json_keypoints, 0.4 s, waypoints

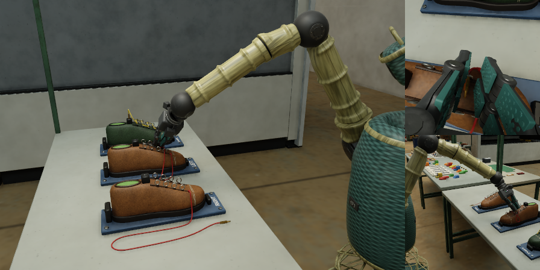R 856 -281 952, 40 -56 -72, -91 -20 -35, 16. Camera 766 969 1426, -6 -94 -35, -100 7 -1
{"arm": {"points": [807.9, -213.0, 1039.1, 872.8, -277.0, 958.9, 839.7, -284.2, 946.0]}}

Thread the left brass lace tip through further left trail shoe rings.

{"arm": {"points": [810.6, -208.9, 1028.8, 875.5, -273.9, 949.5, 842.4, -281.3, 936.7]}}
